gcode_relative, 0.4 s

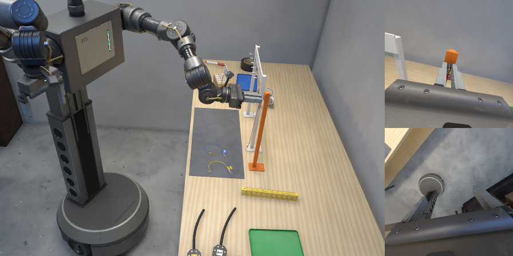R 363 -471 523, 0 0 -100, 0 -100 0, 110. L 822 153 378, 87 48 -11, 49 -87 0, 11. Base. Camera 1167 -1037 1157, -37 70 -61, 87 50 3

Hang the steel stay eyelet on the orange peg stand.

T2 G91 G1 X0.0 Y0.0 Z0.0 A0.0 B0.0 C0.0 S34.4
